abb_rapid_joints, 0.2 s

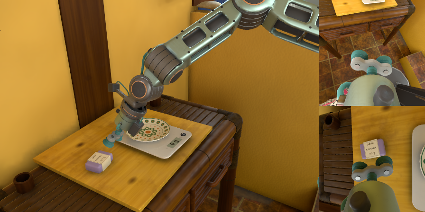R joints 118 33 28 75 33 -5 172, 721 -430 105, 52 -15 -84, -52 -83 -18, 40. L joints 138 21 54 139 11 12 127, 372 -39 230, 21 -70 -68, -96 -26 -3, 40. Torso joints 582. Camera 711 265 552, -16 -88 -45, -98 19 -2
T_ROB_R: MoveAbsJ [117.9,33.2,28.3,75.2,33.2,-4.8,171.9], vmax, fine, tool0;
T_ROB_R: g_MoveTo 40.0;
T_ROB_L: MoveAbsJ [138.1,21.1,53.6,138.7,10.6,11.6,126.9], vmax, fine, tool0;
T_ROB_L: g_MoveTo 40.0;
Set_torso [582.0];

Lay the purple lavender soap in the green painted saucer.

T_ROB_R: MoveAbsJ [117.8,33.2,28.4,75.3,32.9,-4.4,172.1], vmax, fine, tool0;
T_ROB_L: MoveAbsJ [138.1,21.2,53.6,138.6,10.6,11.6,126.9], vmax, fine, tool0;
